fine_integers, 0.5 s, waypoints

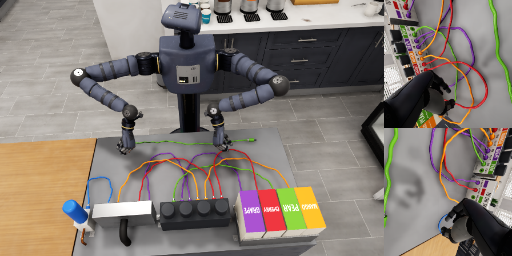R 446 -371 974, 15 -73 -66, 71 54 -45, 6, tips 15 32 124, 15 62 125, 6 44 74, -10 40 66, -22 39 59. L 460 190 973, 20 72 -67, -70 58 41, 7, tips 15 -31 124, 16 -62 125, 7 -43 74, -10 -41 65, -22 -40 59. Base. Camera 1167 -15 2052, -62 2 -79, 5 100 -2
44625,-37063,97398,9075,23542,-9604,634,1524,3151,12429,1532,6180,12545,613,4390,7414,-1004,3994,6593,-2153,3891,5945,46020,18960,97274,-8723,23450,9030,693,1506,-3105,12435,1576,-6249,12499,667,-4347,7376,-968,-4070,6542,-2151,-3956,5920,0,0,0

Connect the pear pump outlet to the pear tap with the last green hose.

34173,-37098,94507,14329,22691,-15613,608,1517,3085,12422,1501,6218,12547,598,4400,7391,-1005,3989,6646,-2100,3909,5920,36602,29546,94442,-13915,22507,14051,677,1505,-3115,12435,1542,-6269,12492,663,-4351,7390,-968,-4073,6490,-2138,-3923,5925,-4,0,-2
